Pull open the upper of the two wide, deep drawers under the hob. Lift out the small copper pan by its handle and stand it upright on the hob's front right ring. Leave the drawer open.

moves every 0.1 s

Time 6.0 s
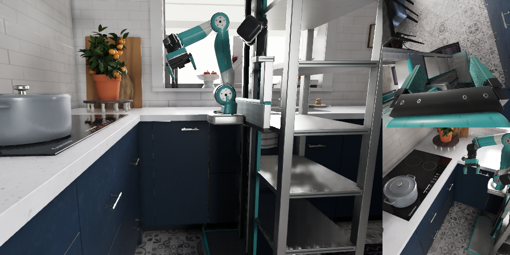C510 R491481499530573439408538500094e537419548

R501501500500500500460
R499505496501499504460
R495511491504497510460
R490519485507492518465
R484527480509487526500
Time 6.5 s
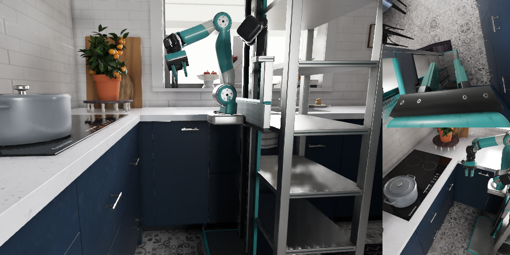C510 R487487494521581446402521495034e539419548

R480532478511482531500
R479536476512477533500
R480538476512472532500
R482539476513469529500
R482541476513467526500
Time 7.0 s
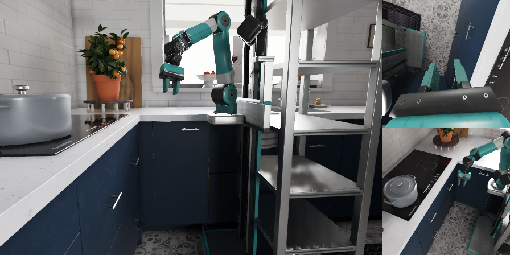C510 R477506482493594467417476450034e536419543

R483542476512465523500
R484543477512464520500
R484544476511463518500
R484546475511462516500
R485548474511460515500
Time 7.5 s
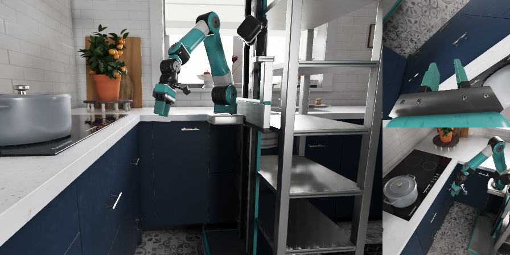C510 R468528470480595477475472407034e521425525

R485550474511460513500
R485551474510460512500
R484551475510460512500
R485552475511460512500
R483552476512461512500
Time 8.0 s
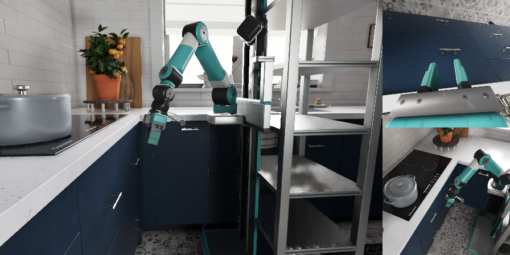C510 R460554457476595480547493412034e506441504

R483551476513463513500
R482550477515464515500
R481549478517465517500
R479546480519466519500
R478542481520469521500
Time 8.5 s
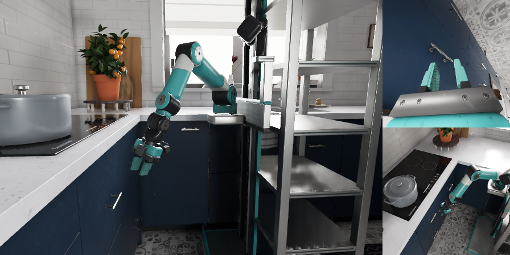C510 R449578445459590488585533460034e500465485

R478538482521472523500
R478533484521475523500
R482525488518481520500
R487517492513487515500
R494509495507493509500
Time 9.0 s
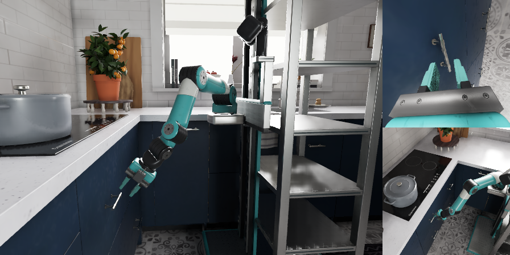C510 R440591439435576495575566504034e503489473

hold
hold
R500500501500500501500
hold
R501501500500500500488
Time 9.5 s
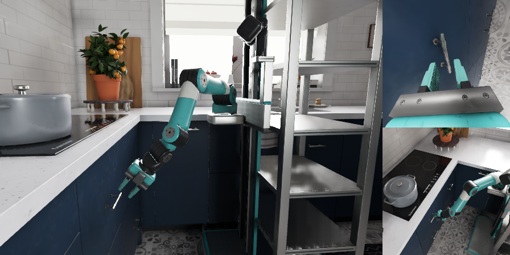C510 R439591439433574495574567506034e504491472

R497505499
R491511499
R485518500
R482521500
R483521499
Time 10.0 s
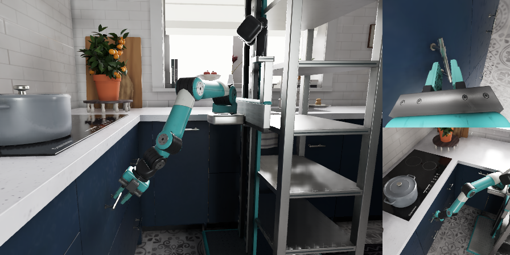C510 R433599438433574495574567505022e500499473

R486518499
R491511500
R496505500
hold
hold
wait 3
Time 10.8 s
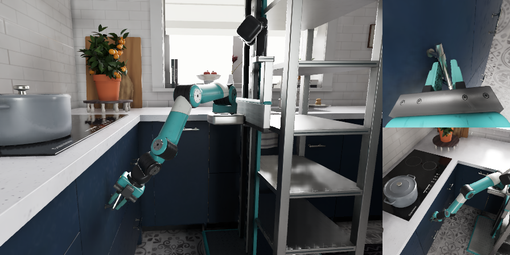C510 R429603438433574495574567505022e498506474

R502500501
hold
hold
R501501500500500500478
hold
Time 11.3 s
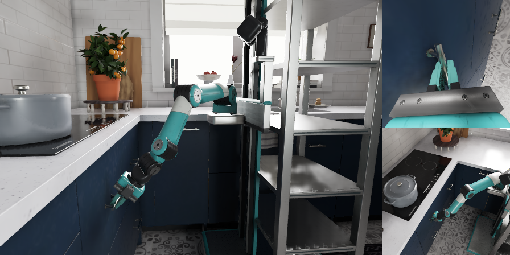C510 R429603438433574495574567505009e498506474

hold
R502501501
R502501501500500500500
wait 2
R506501501
R513501501
R524501502
R536501503
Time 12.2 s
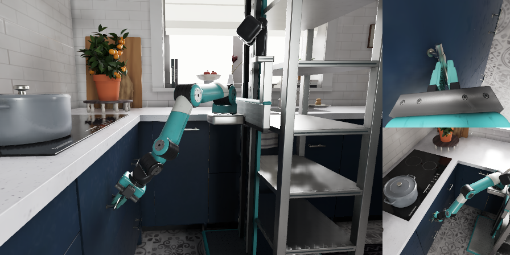C510 R430603438433574495573568506009e499505473

R551501504
R561502505
R563502505
R558502504
R553502504
